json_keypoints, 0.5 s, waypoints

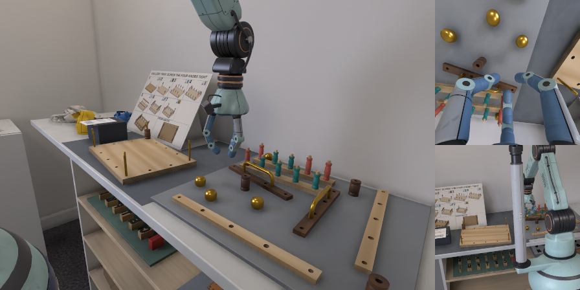R 474 31 92, 0 1 -100, 31 95 1, 31, tips 0 -24 147, 21 12 147, -20 12 147. Base. Camera 33 -362 284, 69 66 -30, 70 -71 3
{"arm": {"points": [473.2, 29.9, 212.3, 465.6, 6.8, 92.1, 481.6, 55.1, 92.5], "thumb": [0.0, -23.5, 146.6], "index": [20.6, 11.5, 147.0], "middle": [-20.2, 11.6, 146.9]}, "base": [0.0, 0.0, 0.000]}

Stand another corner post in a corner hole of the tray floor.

{"arm": {"points": [469.2, -36.7, 189.6, 462.3, -60.9, 69.6, 476.2, -12.5, 69.6], "thumb": [0.0, -22.8, 146.8], "index": [20.5, 11.4, 147.0], "middle": [-20.1, 11.5, 146.9]}, "base": [-0.2, -0.2, 0.000]}
